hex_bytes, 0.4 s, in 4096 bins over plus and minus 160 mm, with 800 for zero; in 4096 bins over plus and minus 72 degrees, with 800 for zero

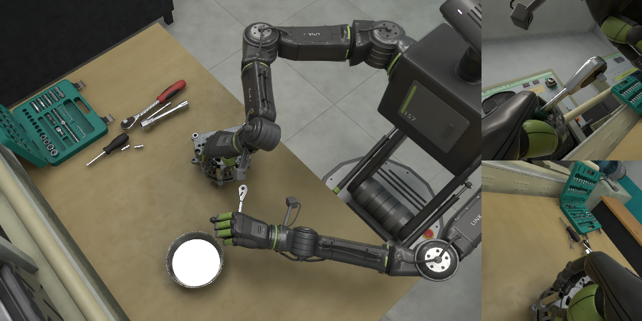R -64 1067 555, -2 100 -2, -94 -1 34, 21, tips 15 29 125, 24 65 125, 6 64 125, -10 40 66, -21 39 59. L -77 1063 389, -89 46 8, 45 89 -7, 0, tips 24 -67 106, 21 -45 62, 6 -40 64, -10 -39 62, -18 -34 50. Camera 1968, -1 88 47, 100 1 0

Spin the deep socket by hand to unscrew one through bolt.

8078037F9800800800E8A7FF85B8008017BA8058007B48018008008008008008007FA802800800800800FFF800800800800800800800800800800800800800800800
